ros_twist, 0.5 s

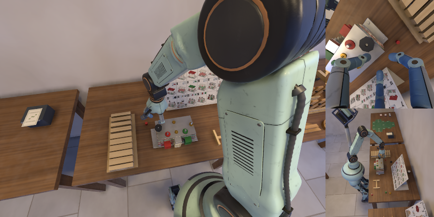R 384 163 169, 1 1 -100, 97 24 1, 47, tips 0 -31 146, 28 15 146, -27 16 147. Base. Head -10 56. Camera 39 197 754, 55 -10 -83, -17 -98 0

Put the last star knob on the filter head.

twist: {linear: {x: 0.181, y: 0.018, z: -0.107}, angular: {x: -0.01, y: 0.00, z: 0.57}}
gripper: {position: 0.047}
thumb: {thumb_x: 0.000, thumb_y: 0.000, thumb_z: 0.000}
index: {index_x: 0.000, index_y: 0.000, index_z: 0.000}
middle: {middle_x: 0.000, middle_y: 0.000, middle_z: 0.000}
cmd_vel: {linear: {x: 0.000, y: 0.000}, angular: {z: 0.000}}
head: {pan: 0.00, tilt: 0.00}
